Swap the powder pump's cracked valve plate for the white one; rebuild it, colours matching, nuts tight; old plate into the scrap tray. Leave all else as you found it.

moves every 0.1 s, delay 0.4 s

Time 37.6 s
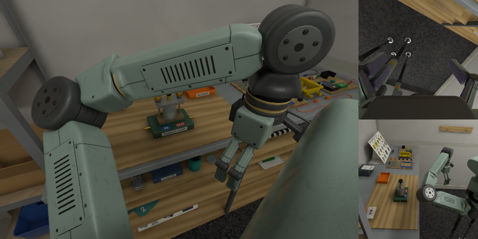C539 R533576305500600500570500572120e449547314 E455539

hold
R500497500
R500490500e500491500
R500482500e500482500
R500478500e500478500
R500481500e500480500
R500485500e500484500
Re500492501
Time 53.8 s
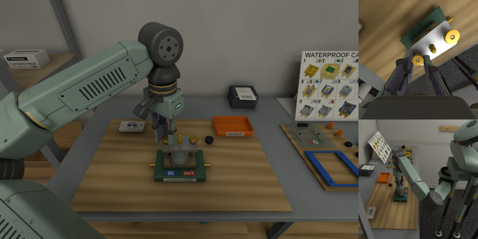C539 R490585335500600500584500446023e423554283 E500539

R500500499500440500500e501496498
R501500499500440500500e500500500
R501500499500441500500e500502501
R501500500500440499500e501498498
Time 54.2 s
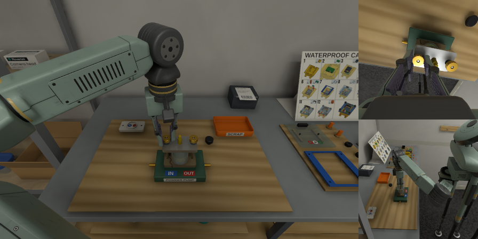C539 R490585335500600500595500531022e424543276 E500539

R501500500500439499500e500499499
R501500500500441500500e499501501
R501500500500440500500e499502501
R501500500500439500500e499503501
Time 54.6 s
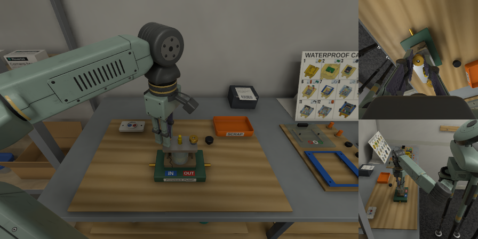C539 R490585335500600500536500593022e425542276 E500539

R501500500500440500500e500499499
R500500500501440500500e500498498
R500500501501441500500e500499499
R500500501500440500500e499503501
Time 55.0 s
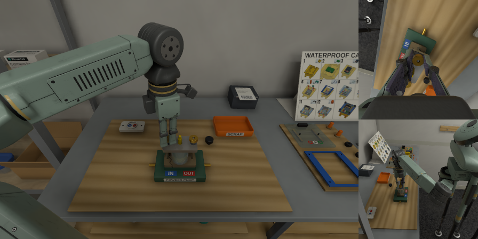C539 R490585335500600500450500587022e425542276 E500539

R500500501500440500500e500499499
R500500501500439500500e500499499
R500500500500440500500e499502501
R500500500500441500500e499502501
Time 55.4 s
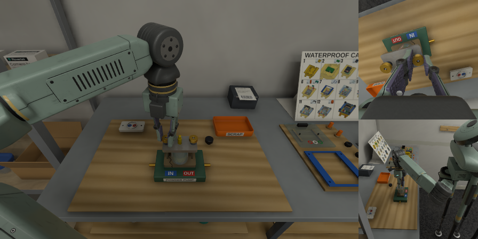C539 R490585335500600500401500516022e424541275 E500539

R500500500500441500500e500501501
R499500500500443500510e501499500
R499499500500465500508
R499498500500490500500
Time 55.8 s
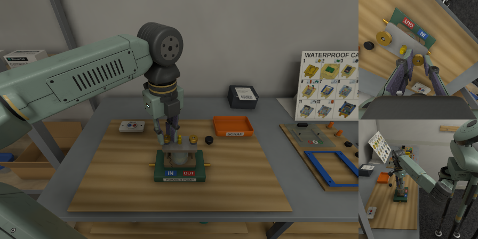C539 R490585335500600500425500433022e424542275 E500539

R500497500500522500500e497513509
R500495500500547500500
R500495500500558500500
R500495500500560500500e499513510
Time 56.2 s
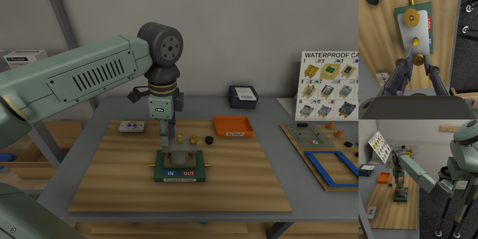C539 R490585335500600500489500401026e425541275 E500539

R500497500500561501500e501500502
R500499500500561501500e501496499
R500500500500560500500e500502502
R500500501500559500500e500501501
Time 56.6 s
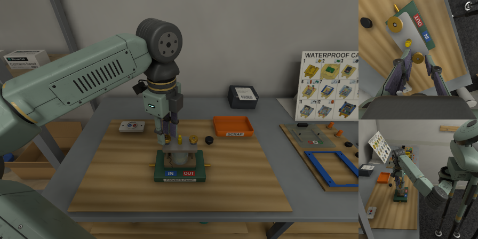C539 R490583335501600500439500421030e423549280 E500539

R500500500500561500500e500498498
R500500500500561500500e500498498
R500500500500560500500e500502501
R500500501500559500500e500501501
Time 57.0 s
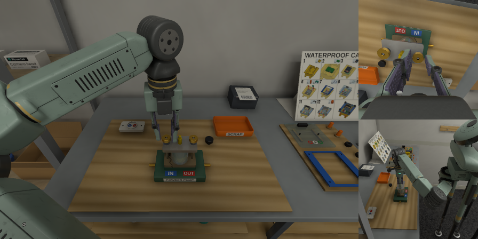C539 R490583335500600500400500497030e423550281 E500539

R501500500500561500500e500497498
R501500500500561500500e500497498
R500500500500561500500e500503502
R500500500500561500500e500502502
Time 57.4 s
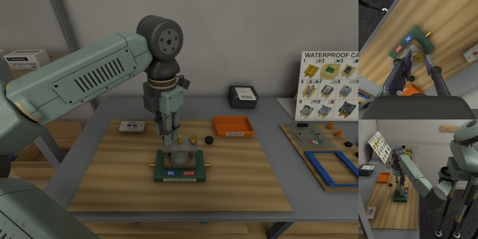C539 R490582335500600500435500576030e423549281 E500539

R500500500500560500500e500498499
R500500499500560500500e501497498
R500502500500560500500e500503501
R500503500500560500500e500503502
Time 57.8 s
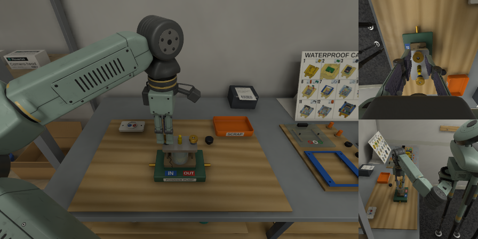C539 R490582335500600500519500598030e423549281 E500539

R500505500500561500500e499500499
R500507500500556500484e498508503
R500506500500536500500e499511506
R500503500500510500500
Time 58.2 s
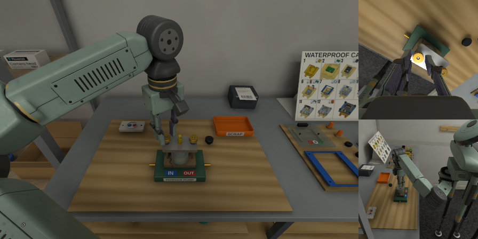C539 R490583335500600500588500547030e423549281 E500539

R500500500500478500500
R500500500500453501500
R500500500500441500500e507467481
R500500500500440500500e505476485
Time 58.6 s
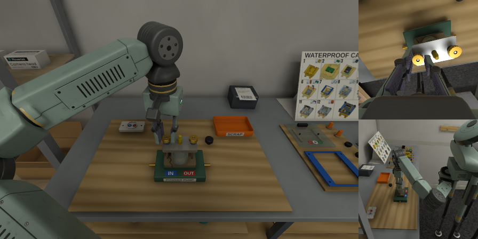C539 R490585335500600500597500475023e423552282 E500539

R500500500500441500500e502492495
R500500500500441500490e501496498
R500500500500439500500e500498499
R500500500500438500500e499503501
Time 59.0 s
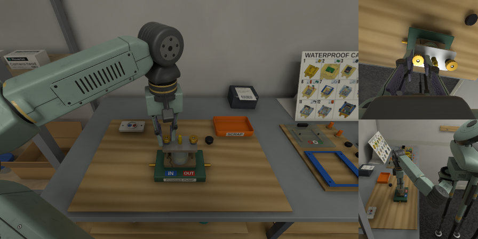C539 R490585335500600500595500530022e424544277 E500539

R500500500500440500500e500502501
R500500500500441500500e500500500
R500500500500439500500e500499499
R500500500500439500500e499501500
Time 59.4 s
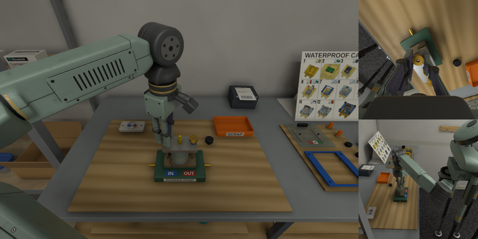C539 R490585335500600500537500593022e425541275 E500539

R500500500500440500500e500499499
R500500500500439500500e500499499
R500500500500440500500e500499499
R500500500500439500500e500500500
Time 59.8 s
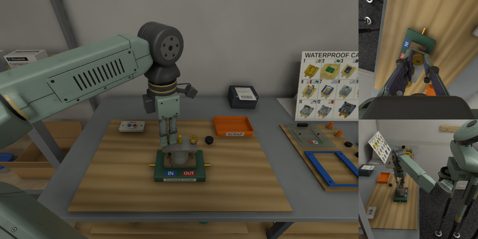C539 R490585335500600500451500587022e425541276 E500539

R500500500500440500500e499503501
R500500500500439500500e500500499
R500500500500440500500e500498499
R500500500500439500500e500500500
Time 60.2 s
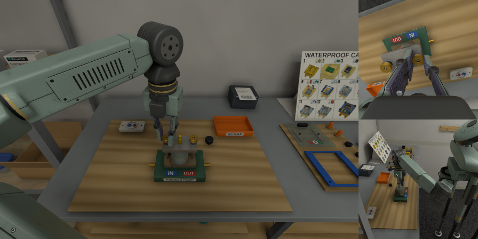C539 R490585335500600500401500516022e425541275 E500539

R500500500500439500500e500501501
R500500500500443500500e502495497
R500500500500465500500
hold
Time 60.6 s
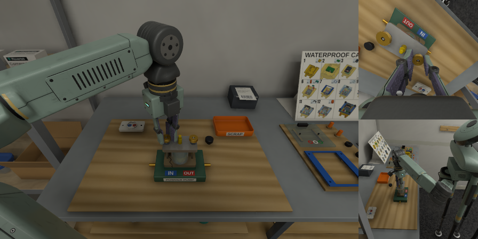C539 R490585335500600500425500434022e425541275 E500539

hold
hold
R500500500500500500510e498505503
R500499500500504500508e497510507
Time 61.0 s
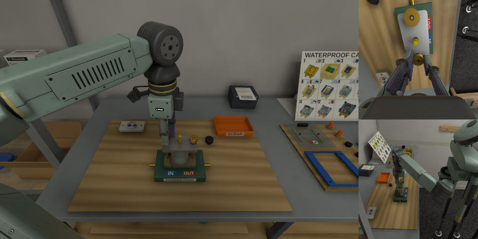C539 R490585335500600500490500401022e425539274 E500539

R500497500500525500500e495518512
R500495500500547500500
R500494500500558500500
R500495500500559500500e500512510
